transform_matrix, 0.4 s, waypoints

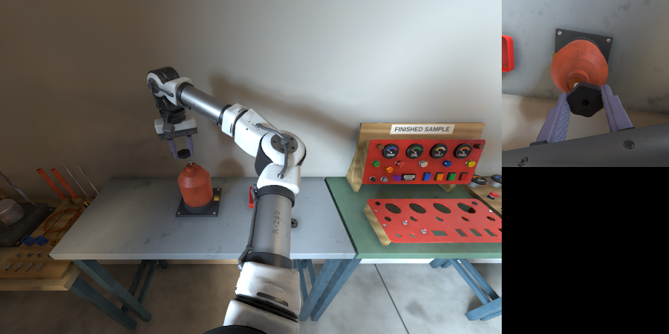R 825 94 1100, 0 -1 -100, -18 98 -1, 39. Base. Camera 254 -17 1473, 76 -15 -63, -20 -98 0
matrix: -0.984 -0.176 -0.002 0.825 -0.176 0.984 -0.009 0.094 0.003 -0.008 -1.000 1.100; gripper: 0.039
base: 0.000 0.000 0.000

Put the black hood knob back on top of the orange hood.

matrix: -0.970 -0.244 -0.001 0.828 -0.244 0.970 -0.009 0.081 0.003 -0.008 -1.000 1.089; gripper: 0.028
